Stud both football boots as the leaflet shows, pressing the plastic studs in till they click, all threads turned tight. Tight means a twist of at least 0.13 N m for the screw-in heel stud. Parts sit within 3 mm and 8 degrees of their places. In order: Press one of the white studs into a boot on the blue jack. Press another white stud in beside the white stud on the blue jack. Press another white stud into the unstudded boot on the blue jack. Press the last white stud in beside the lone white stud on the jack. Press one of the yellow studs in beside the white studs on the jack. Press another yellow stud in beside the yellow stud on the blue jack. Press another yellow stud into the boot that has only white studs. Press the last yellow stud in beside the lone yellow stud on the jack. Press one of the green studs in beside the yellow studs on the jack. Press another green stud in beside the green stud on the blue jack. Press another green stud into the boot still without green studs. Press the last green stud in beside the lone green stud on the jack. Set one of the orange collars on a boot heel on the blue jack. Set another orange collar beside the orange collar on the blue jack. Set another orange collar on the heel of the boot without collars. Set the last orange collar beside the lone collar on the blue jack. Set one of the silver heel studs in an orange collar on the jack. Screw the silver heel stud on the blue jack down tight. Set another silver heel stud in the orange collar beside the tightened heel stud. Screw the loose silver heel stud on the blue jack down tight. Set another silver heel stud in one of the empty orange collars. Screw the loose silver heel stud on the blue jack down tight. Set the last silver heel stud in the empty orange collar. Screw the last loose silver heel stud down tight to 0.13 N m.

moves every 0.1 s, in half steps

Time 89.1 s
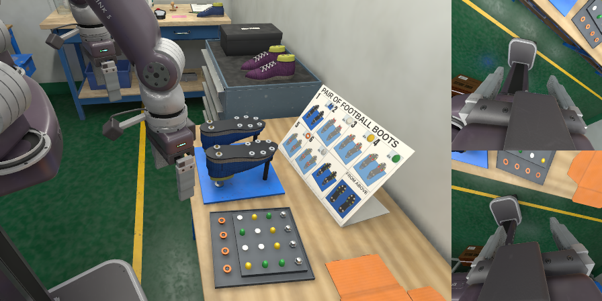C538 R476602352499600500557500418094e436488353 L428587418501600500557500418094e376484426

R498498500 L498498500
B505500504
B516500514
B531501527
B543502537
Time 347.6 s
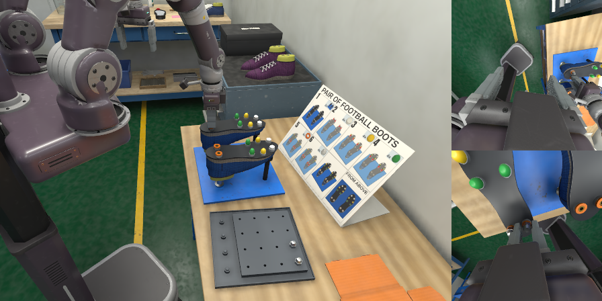C538 R491639459500600500515500401024e467524428 L428587496500600500599500485094e387483464

R498498500502392500500
R498498498500392498500
R498498498500394498500
R498498498500394500500e496506496 Le502500500
R500498498500392500500
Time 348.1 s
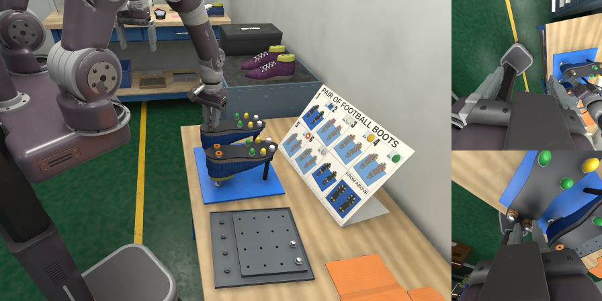C538 R491639459500600500591500459024e467524428 L428587496500600500599500485094e387483464

R500500498500392498500
R498502498500392498500
R496500500500392500500
R498500500500394500500
R500500498500392498500
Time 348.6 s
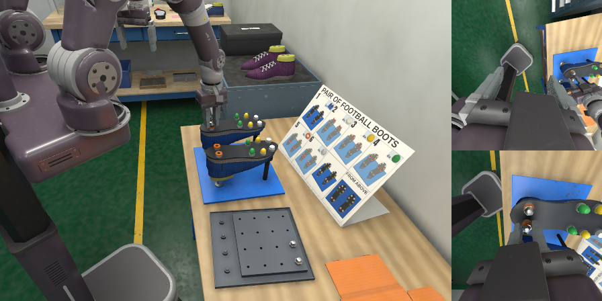C538 R491639460499600500583500555024e467524428 L428587496500600500599500485094e387483464

R500500498500392498500
R498500498500392498500
R498500500500394500500
R498500500500392500500
R498500498500416500500
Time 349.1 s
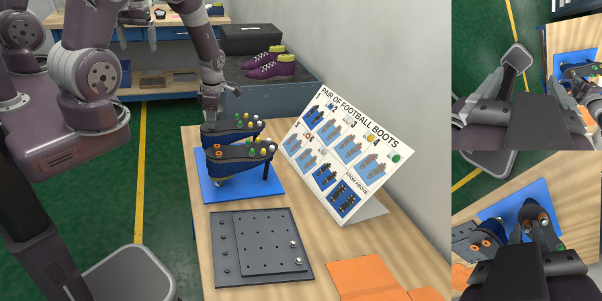C538 R491640460500600500499500600024e467525428 L428587496500600500599500485094e387483464

R498500498500458500500
hold
hold
R498498498
R498498498500502498476
hold
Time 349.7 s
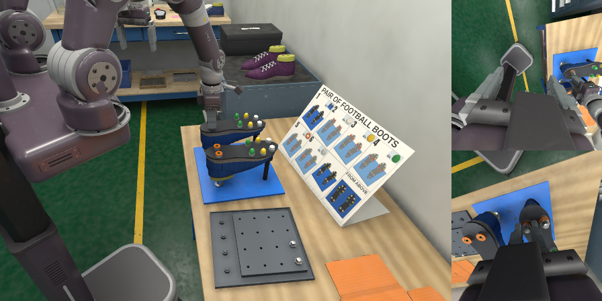C538 R491640460500600500490500599016e467525428 L428587496500600500599500485094e387483464

R498498498500500500500
hold
R498498498500522500500
R498500498500564500500
R498500498500592500500
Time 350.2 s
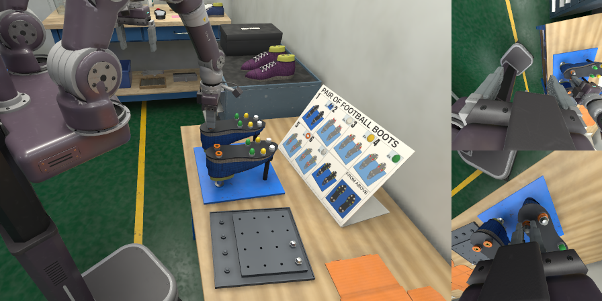C538 R491640459500600500521500598016e467525428 L428587496500600500599500485094e387483464

R498500498500600500500
R498500500502602500500
R498500500502602500500
R498500500500604500500
R498500500500602500500
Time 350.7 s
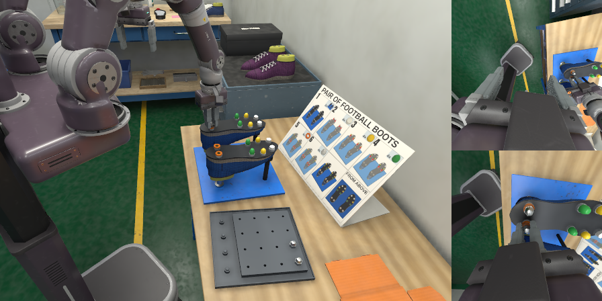C538 R491640459500600500592500539016e467524429 L428587496500600500599500485094e387483464

R498500500502602500500
R498500500502602500500
R500500500500602502500
R500500500500602502500
R500500500502602500500
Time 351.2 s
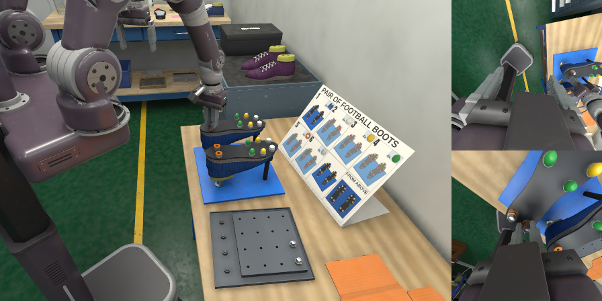C538 R491640459500600500585500448016e468524429 L428587496500600500599500485094e387483464

R500500500502602500500
R500500500502604500500
R500500500500604500500
R500500500500602500500e496504496 Le500500500
R500500498500602500500
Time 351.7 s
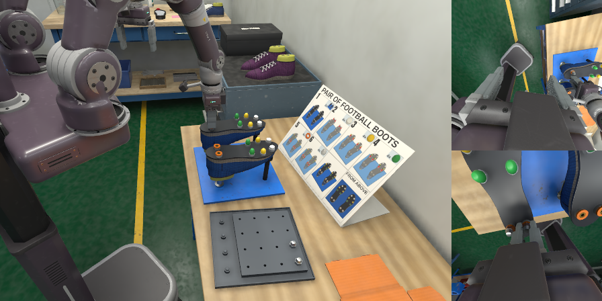C538 R491640460500600500506500400016e467525429 L428587496500600500599500485094e387483464

R500500498500602500500
R500500498500604500500
R500500498500602500500
R500500498500604500500
R500500498500604500500
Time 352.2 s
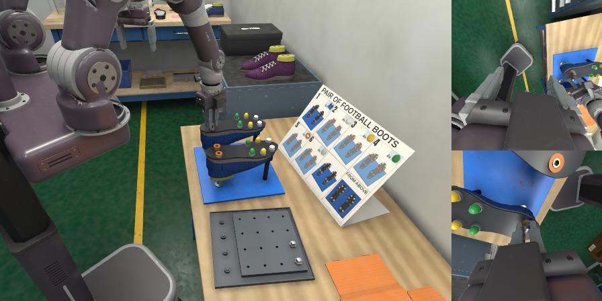C538 R491640460500600500421500438016e467525429 L428587496500600500599500485094e387483464

R500500498500602500500
R500500498500602500500
R500500498500602500500
R500500498500578500500
R500500498500540500500
